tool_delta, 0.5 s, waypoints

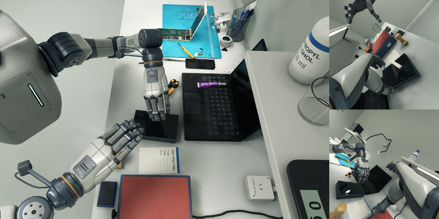R -84 566 268, 51 68 53, 45 -73 51, 96, tips 15 -25 115, 21 118 116, 4 119 118, -13 119 114, -28 116 93. L -1 686 466, 22 95 -21, 6 20 98, 73, tips 15 -1 124, 21 -88 125, 4 -89 125, -13 -90 122, -27 -78 109. Camera 775, 3 83 56, 100 -4 0

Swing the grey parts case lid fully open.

R506510529521498463500t500499500i500500499m500500500r500500500 L492525495530524481462t500478500i500516500m500516500r500519500l500506500
